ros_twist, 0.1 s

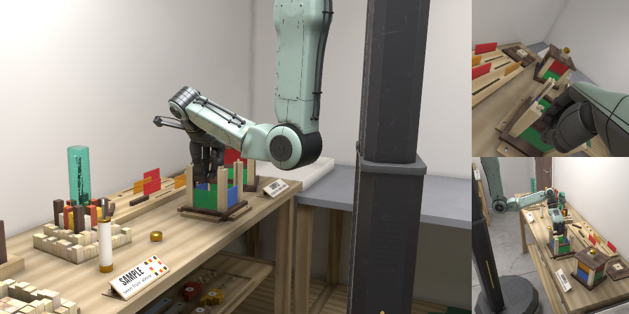R 354 -293 98, -1 -3 -100, -27 -96 3, 8, tips 20 42 149, 30 69 150, 8 69 150, -13 51 68. Base. Camera -4 1083 467, 19 -96 -21, -98 -19 1

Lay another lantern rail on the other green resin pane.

twist: {linear: {x: 0.000, y: -0.001, z: -0.071}, angular: {x: 0.00, y: 0.00, z: 0.00}}
gripper: {position: 0.000}
thumb: {thumb_x: 0.000, thumb_y: 0.000, thumb_z: 0.000}
index: {index_x: 0.000, index_y: 0.000, index_z: 0.000}
middle: {middle_x: 0.000, middle_y: 0.000, middle_z: 0.000}
ring: {ring_x: 0.000, ring_y: 0.000, ring_z: 0.000}
cmd_vel: {linear: {x: 0.000, y: 0.000}, angular: {z: 0.00}}
